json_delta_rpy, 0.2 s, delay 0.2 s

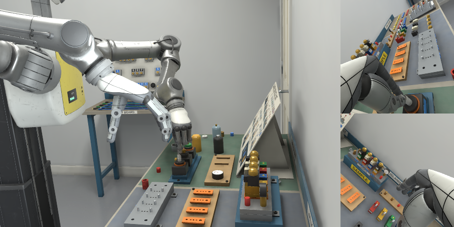R 423 -448 306, 0 0 -100, 100 0 0, 104, tips 9 -10 133, 25 112 135, 7 113 135, -11 113 131. L 480 -11 109, 3 -7 -100, -34 94 -7, 0, tips 17 -42 134, 18 -56 136, 7 -49 67, -11 -46 60. Base. Camera 570 -1200 535, -9 97 -24, 99 8 -8

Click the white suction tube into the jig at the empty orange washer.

{"right": {"position": {"x": -0.3, "y": 0.0, "z": 0.1}}, "left": {"index": {"index_x": -0.5, "index_y": -0.7, "index_z": 1.0}}}
